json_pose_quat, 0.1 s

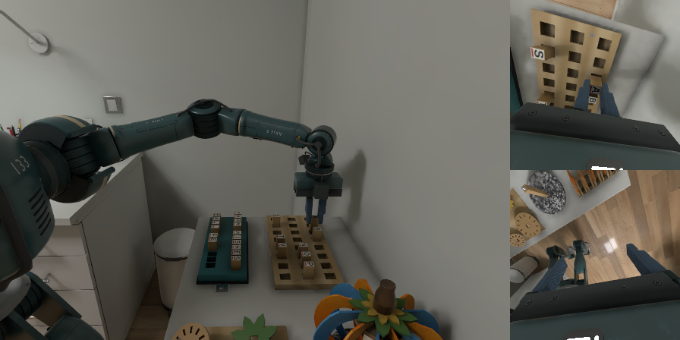R 373 -361 290, 0 0 -100, 0 -100 0, 110. L 572 410 43, 0 0 -100, 97 26 0, 19. Base. Camera 564 -266 432, -20 91 -36, 97 22 1
{"right": {"position": [0.373, -0.361, 0.290], "rotation": [0.000, -1.000, 0.000, 0.000], "gripper": 0.110}, "left": {"position": [0.572, 0.410, 0.043], "rotation": [0.003, 0.610, 0.793, 0.000], "gripper": 0.019}, "base": [0.000, 0.000, 0.000]}

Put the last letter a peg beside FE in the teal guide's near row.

{"left": {"position": [0.566, 0.406, 0.076], "gripper": 0.010}}
